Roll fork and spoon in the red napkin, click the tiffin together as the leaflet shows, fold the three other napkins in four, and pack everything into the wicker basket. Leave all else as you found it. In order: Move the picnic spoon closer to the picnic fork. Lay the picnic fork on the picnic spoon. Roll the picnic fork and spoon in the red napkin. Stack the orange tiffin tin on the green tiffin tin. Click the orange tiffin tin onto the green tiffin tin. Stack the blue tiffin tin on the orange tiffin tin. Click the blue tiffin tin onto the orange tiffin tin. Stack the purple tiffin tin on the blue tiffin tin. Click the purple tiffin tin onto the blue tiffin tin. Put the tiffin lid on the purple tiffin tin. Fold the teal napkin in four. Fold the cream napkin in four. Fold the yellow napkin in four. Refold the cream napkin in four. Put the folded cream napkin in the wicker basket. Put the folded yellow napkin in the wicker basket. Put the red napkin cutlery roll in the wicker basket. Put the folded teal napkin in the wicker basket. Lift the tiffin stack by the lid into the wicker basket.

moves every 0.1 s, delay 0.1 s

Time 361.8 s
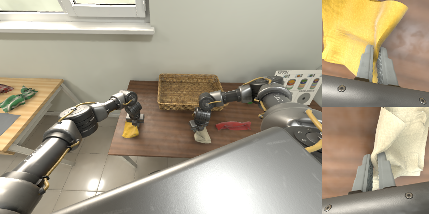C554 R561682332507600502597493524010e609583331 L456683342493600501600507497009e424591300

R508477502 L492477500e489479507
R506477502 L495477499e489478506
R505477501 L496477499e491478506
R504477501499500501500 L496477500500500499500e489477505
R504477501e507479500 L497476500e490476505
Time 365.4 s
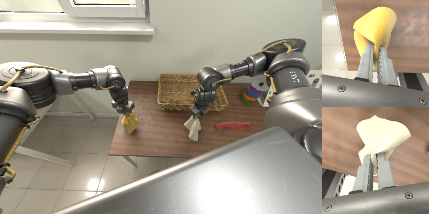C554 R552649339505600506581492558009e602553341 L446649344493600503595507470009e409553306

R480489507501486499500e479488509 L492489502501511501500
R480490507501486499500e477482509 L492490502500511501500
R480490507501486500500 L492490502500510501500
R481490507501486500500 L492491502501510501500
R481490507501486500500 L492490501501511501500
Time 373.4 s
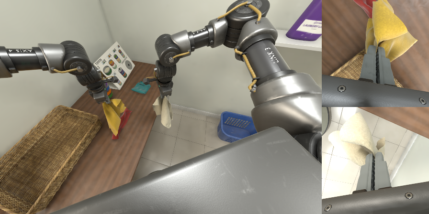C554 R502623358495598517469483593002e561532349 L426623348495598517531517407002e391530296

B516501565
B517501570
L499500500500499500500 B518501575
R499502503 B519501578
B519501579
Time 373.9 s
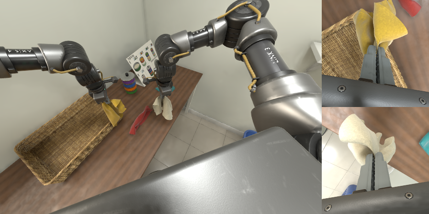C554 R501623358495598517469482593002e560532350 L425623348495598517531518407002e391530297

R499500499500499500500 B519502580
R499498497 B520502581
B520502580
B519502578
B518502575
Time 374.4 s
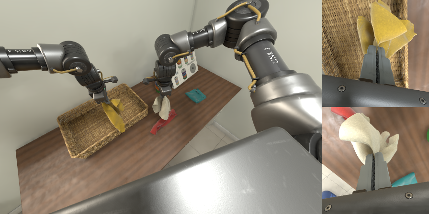C554 R501623358495598517468483593002e561532350 L425623348495598517532518407002e391530297

R501500500 B517501570
B516501565
B514501559
B513501554
B511501547
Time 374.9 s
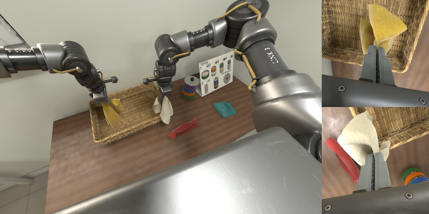C554 R501623358495599516468483593002e561532349 L426624348495598517532517407002e391530296

R501500500 B509501538
R502500500 L502500501 B507501530
B505501521
B503501512
R502499499 L502499499
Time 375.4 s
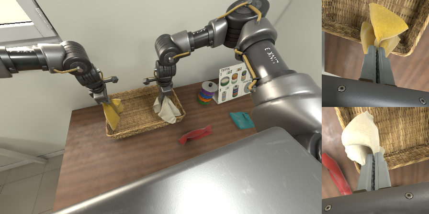C554 R502623358495599516468483593002e561532349 L426624348495598517532517407002e392530296

hold
hold
R501500500500501500500
R500500500
R499500500500500500500
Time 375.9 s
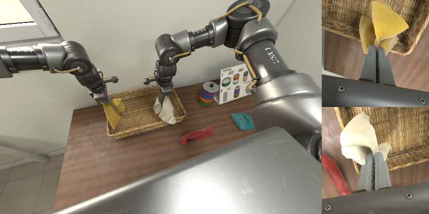C554 R502623358495598517469483593002e561532349 L426623348495598517532517407002e391530296

hold
hold
hold
B500500500
hold
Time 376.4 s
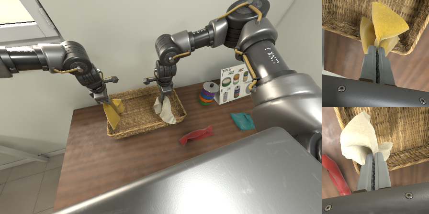C554 R502623358495598517469483593002e561532349 L426623348495598517532517407002e391530296

hold
hold
hold
hold
hold
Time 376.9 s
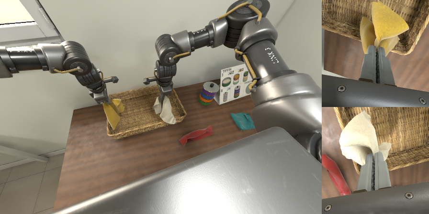C554 R502623358495598517469483593002e561532349 L426623348495598517532517407002e391530296

hold
hold
hold
hold
hold
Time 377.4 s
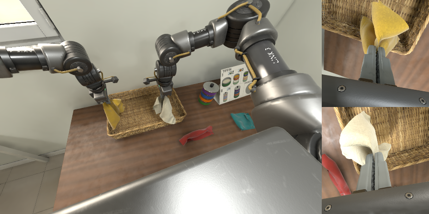C554 R502623358495598517469483593002e561532349 L426623348495598517532517407002e391530296

hold
hold
hold
hold
hold
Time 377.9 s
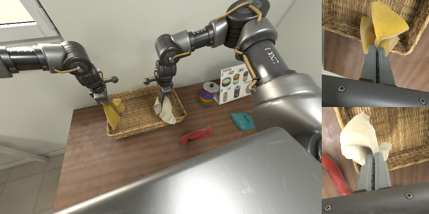C554 R502623358495598517469483593002e561532349 L426623348495598517532517407002e391530296

hold
hold
hold
hold
hold
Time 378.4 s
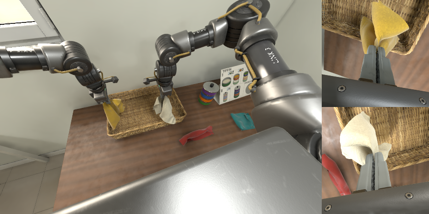C554 R502623358495598517469483593002e561532349 L426623348495598517532517407002e391530296

hold
hold
R500492500502500501500 L501492499502500501500
R499482500504501501500 L501484498504501501500
R497474499506501502500e499477494 L501476497506501502500
R494470497508501502500e495467491 L500471497507501502500
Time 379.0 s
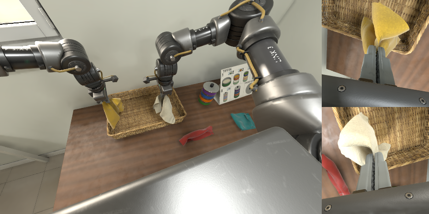C554 R502620358494598519470480593002e562529348 L426620348494598519531520407002e391528295

R492468496509502503500e493468490 L497469496508502503500
R490469495509502503500e492473491 L495470496508502503500
R485472496507501502500e486475490 L492472495507501502500
R479476497505500501500e479472487 L488474494506501502500
R475480498505500501500e475476487 L482478491505500502500
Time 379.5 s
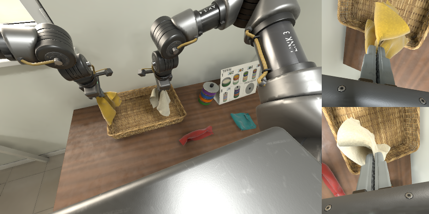C554 R496604356490593534473465590002e557514344 L424605346490594533527535410002e386517289

R473483498505500502500e476485490 L479482489504500501500
R476488498e480492493 L481488490503500501500
R483493499502500501500 L487492494503500501500
R492497500 L494496498
hold
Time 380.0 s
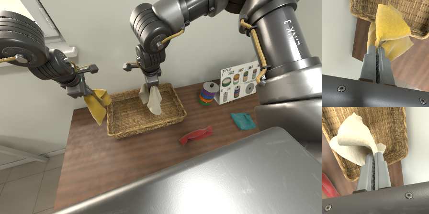C554 R485596356488591540474458587002e546506339 L415596342488591540526542413002e379512280

hold
hold
L500500499
hold
R499500499
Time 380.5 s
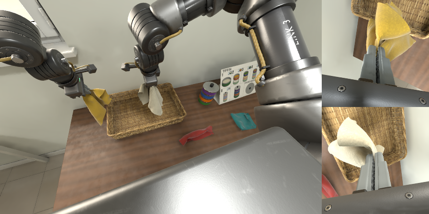C554 R484596355488591540474458587002e545506339 L415596341488591541526542413002e378512279

hold
hold
hold
hold
hold
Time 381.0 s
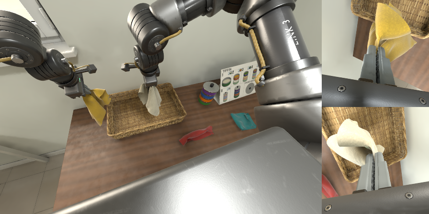C554 R483596355488591540474458587002e545506339 L415596341488591541526542413002e378512279

hold
hold
hold
hold
hold
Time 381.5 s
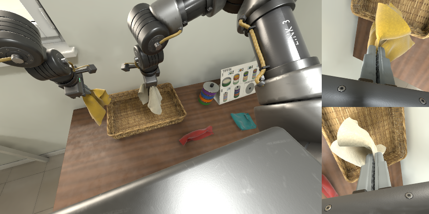C554 R483596355488591540474458587002e545506339 L415596341488591541526542413002e378512279

hold
hold
hold
hold
hold
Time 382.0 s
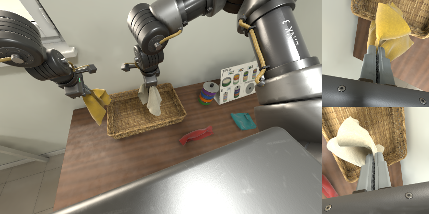C554 R483596355488591540474458587002e545506339 L415596341488591541526542413002e378512279

hold
hold
hold
hold
hold
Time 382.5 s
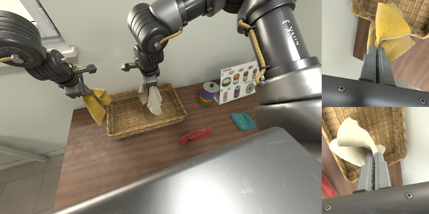C554 R483596355488591540474458587002e545506339 L415596341488591541526542413002e378512279

hold
hold
hold
hold
hold
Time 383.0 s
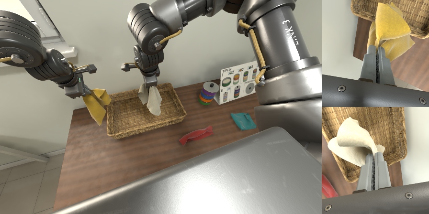C554 R483596355488591540474458587002e545506339 L415596341488591541526542413002e378512279

hold
hold
B493500500
B480500500
B465500500
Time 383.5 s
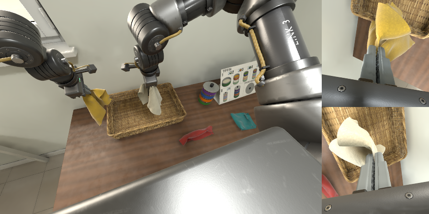C554 R484596355488591540474458587002e545506338 L415596341488591540526542413002e378512278

B453500501
R503495490 B445500501
B442500501
B444500501
B451500500
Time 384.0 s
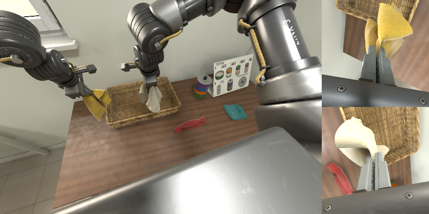C554 R483595355488591541474458587002e545506339 L415595341488591541526543413002e378512280

B462500500
B476500500
hold
hold
hold
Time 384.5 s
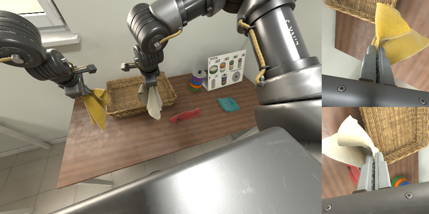C554 R483595355488591541474457587002e544506340 L415595342488590541526543413002e377512280

hold
hold
hold
hold
hold
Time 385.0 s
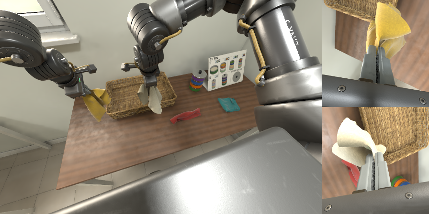C554 R483596355488591540474458587002e545506339 L415596341488591541526542413002e378512279

hold
hold
hold
hold
hold
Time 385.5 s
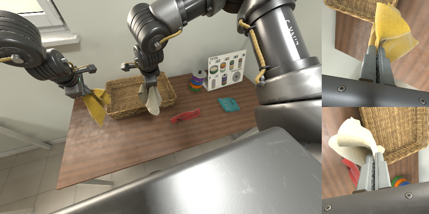C554 R483596355488591540474458587002e545506338 L415596341488591540526542413002e378512279

hold
hold
hold
hold
hold
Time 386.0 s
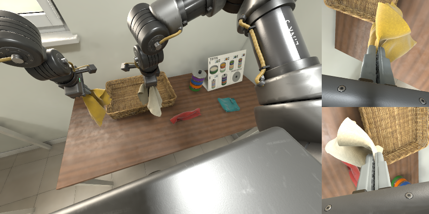C554 R483596355488591540474458587002e545506339 L415596341488591541526542413002e378512279

hold
hold
hold
hold
hold
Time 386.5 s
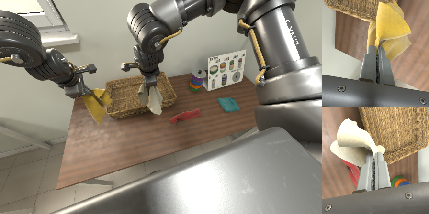C554 R483596355488591540474458587002e545506339 L415596341488591541526542413002e378512279

hold
hold
hold
hold
hold
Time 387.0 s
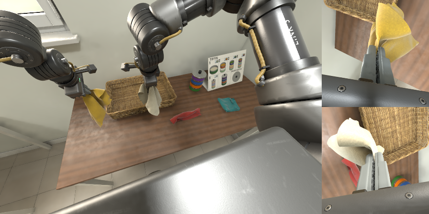C554 R483596355488591540474458587002e545506339 L415596341488591541526542413002e378512279

hold
hold
hold
hold
hold
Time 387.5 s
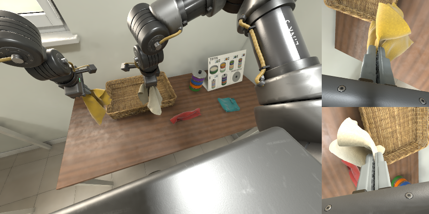C554 R483596355488591540474458587002e545506339 L415596341488591541526542413002e378512279

hold
hold
hold
hold
hold
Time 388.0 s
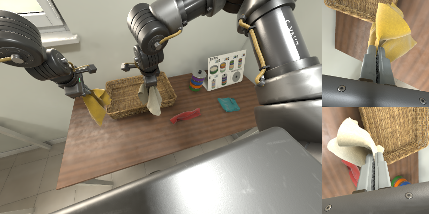C554 R483596355488591540474458587002e545506339 L415596341488591541526542413002e378512279

hold
hold
hold
hold
hold
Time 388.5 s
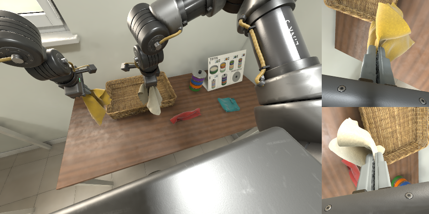C554 R483596355488591540474458587002e545506339 L415596341488591541526542413002e378512279

hold
hold
hold
hold
hold
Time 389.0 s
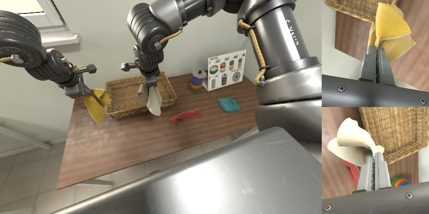C554 R483596355488591540474458587002e545506339 L415596341488591541526542413002e378512279

hold
hold
R499502499499503501500 L499502499500497499500
R498504499499506501500 L497504498500493498500
R498506500498508502500 L496506497499490497500
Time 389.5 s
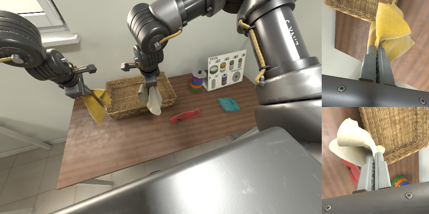C554 R483596355488591540476458588002e544506339 L415596341488591540528542414002e378512279

R497508500497510502500 L495508497499488496500
R496509499497511502500 L495509497499487496500
R496508498497511503500 L494508497499486496500
R497508499497511503500 L495508496499486495500
R497508499497511502500 L495508496499487495500
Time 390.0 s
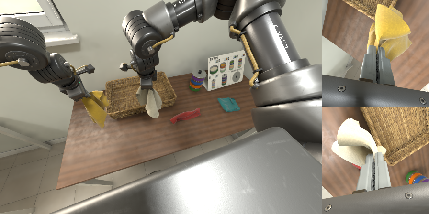C554 R482600355491592537494462592002e541510340 L412600340486592536549538421002e377515280

R497508498497511502500 L495508496499487496500
R496508498497511503500 L495508497500486496500
R497508499497511503500 L495508497500486496500
R497509499497511502500e493504500 L495509497499487496500
R497508499497511502500e492500498 L496509496499487496500
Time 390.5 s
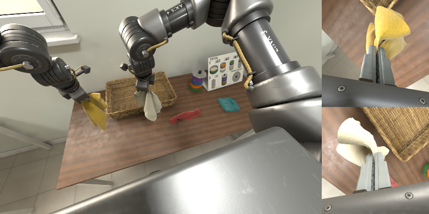C554 R480605354494594533515468593002e538514341 L409605338485594531570532437002e376519281

R496508499497511503500e491497496 L496508496499487496500
R496508498497511503500 L495507496499487495500
R497508498497511503500 L495508496499487495500e497504499
R497508499497511502500 L496508497499487496500
R497508499497511502500 L496508498499487496500
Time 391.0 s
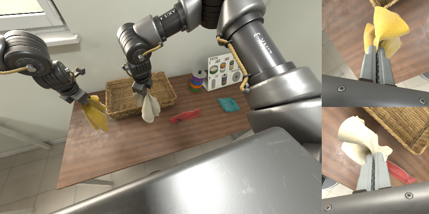C554 R478610354496596529536474590002e534515341 L407609336486596525586524455002e374522281

R497508499497511503500 L496508497499487496500
R496508498497511503500 L495508496500487496500
R496508498497511503500 L495508496500487495500
R496508498497511502500 L495508496499486495500
R496508499497511502500 L496508497499486496500
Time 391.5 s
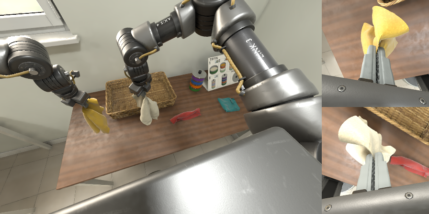C554 R476614353497597524555481581002e532520342 L404614334488597521596517478002e372526280

R496508499497511503500 L496509497499487496500
R497509499497511503500 L496508497499487496500
R497508499497510503500 L496507497499487496500
R496508498497510502500 L496508496500487496500
R496507498497511502500 L496509496500487495500e495505496
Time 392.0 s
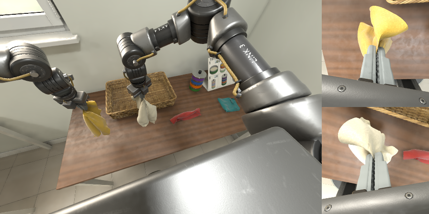C554 R474619352497598519571489569002e531526343 L402619333491598516600509503002e369530280

R496508498497511503500 L495508496499487495500e495505496
R496508499497511503500 L495507497499487496500
R497506500498509502500 L497506498499490497500
R499505499498506501500 L499505499500493498500
L499502499500496499500
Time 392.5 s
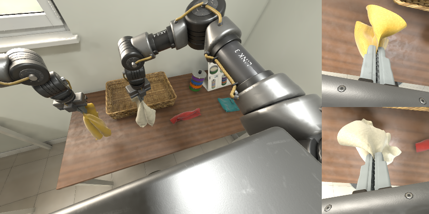C554 R472623352496599514584495555002e530531344 L399623331495599513597501525002e367534278

R500500500
Re500496499
hold
hold
hold
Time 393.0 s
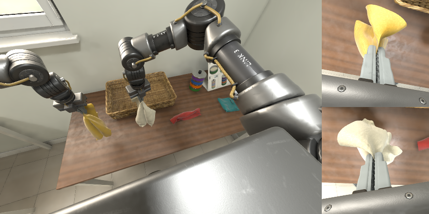C554 R471623352496599513585496553002e530530344 L399623331496599513596500529002e366535278

hold
hold
R501500500 L501500500
hold
hold
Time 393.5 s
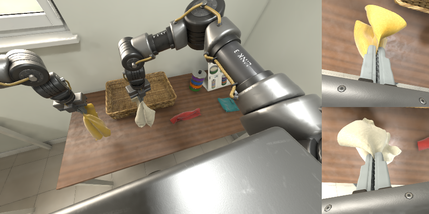C554 R471623352496599513585496553002e530530344 L399623331496599513596500529002e366535278

hold
hold
hold
hold
hold
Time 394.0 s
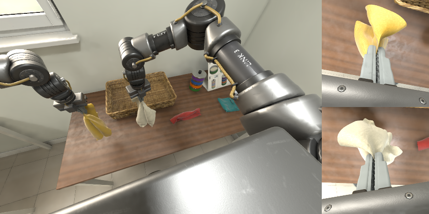C554 R472623352496599513585496553002e530530344 L399623331496599513596500529002e366535278

hold
hold
hold
hold
hold
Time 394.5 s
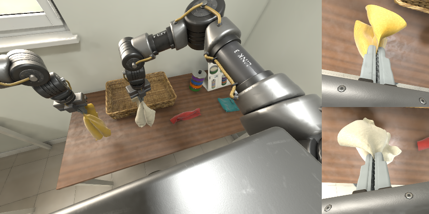C554 R472623352496599513585496553002e530530344 L399623331496599513596500529002e366535278

hold
hold
hold
hold
hold
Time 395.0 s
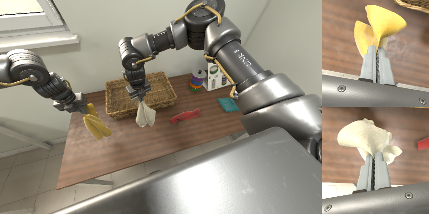C554 R472623352496599513585496553002e530530344 L399623331496599513596500529002e366535278

hold
hold
hold
hold
hold
